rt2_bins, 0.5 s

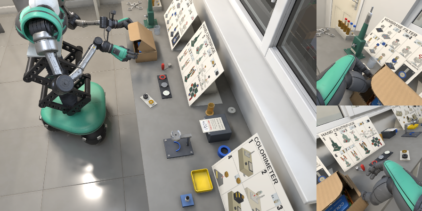R 501 -168 874, 70 41 -58, 53 -85 4, 42, tips 15 19 124, 24 77 125, 6 75 125, -10 40 63, -21 40 57. L 547 76 871, 78 -40 -49, -46 -89 0, 0, tips 16 -37 125, 17 -53 126, 6 -45 63, -10 -43 56, -22 -42 51. Base. Camera 462 -1426 1933, 9 61 -78, 99 -16 -1

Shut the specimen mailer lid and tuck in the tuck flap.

0 135 120 177 98 163 165 144 128 128 128 128 128 128 128 128 128 128 128 128 128 127 129 128 128 128 128 128 128 255 128 128 128 128 128 128 128 128 128 128 128 129 128 128 129 128 128 128
